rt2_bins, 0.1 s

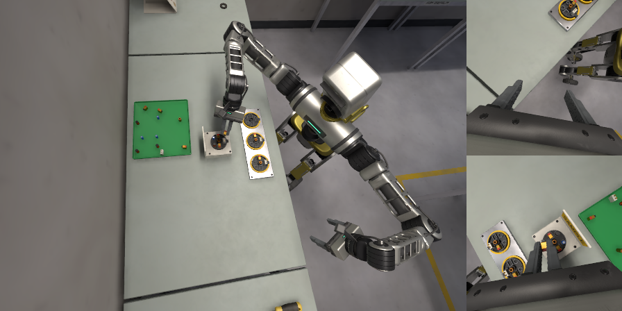R 410 -214 163, 34 25 -91, 61 -79 1, 11. L 379 306 177, 0 -42 -91, -100 -1 0, 84. Base. Camera 700 61 953, -29 -21 -93, -77 63 10

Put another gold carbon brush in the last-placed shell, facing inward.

0 120 149 127 128 128 137 255 128 128 128 128 128 128 61 128 128 128
